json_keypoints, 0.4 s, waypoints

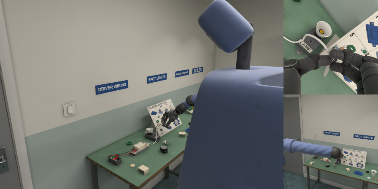R 937 -537 953, 72 11 -68, 60 -60 53, 0, tips 0 -10 158, 15 6 160, -15 8 160. Base. Camera -215 597 1584, 77 -60 -22, -62 -79 -2
{"arm": {"points": [850.4, -551.1, 1035.3, 931.1, -531.3, 948.1, 943.1, -543.3, 958.8], "thumb": [0.0, -10.0, 158.5], "index": [15.2, 6.3, 160.2], "middle": [-15.2, 7.7, 160.0]}, "base": [0.0, 0.0, 0.000]}

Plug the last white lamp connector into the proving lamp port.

{"arm": {"points": [855.9, -500.4, 1002.9, 960.3, -475.5, 948.2, 967.0, -492.4, 957.1], "thumb": [0.0, 10.1, 144.0], "index": [15.2, -12.6, 148.2], "middle": [-15.2, -8.7, 149.4]}}
